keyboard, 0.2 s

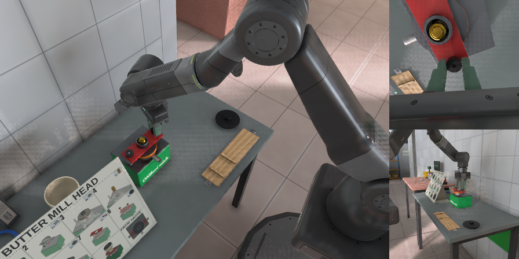R -104 719 573, 0 100 0, -56 0 83, 23. Base. Camera 868, 2 78 62, 100 -3 0

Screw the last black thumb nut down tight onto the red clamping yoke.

> e23 x5
